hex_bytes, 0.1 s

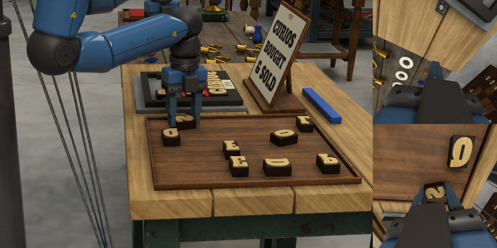R 4 509 1341, 0 100 0, -93 0 -37, 49. L -68 455 1869, 0 100 0, -91 0 -41, 0. Base. Camera 536, 1 36 93, 100 -2 0

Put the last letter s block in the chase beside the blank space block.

8008007A48008008008E1800800800800800800FFF800800800
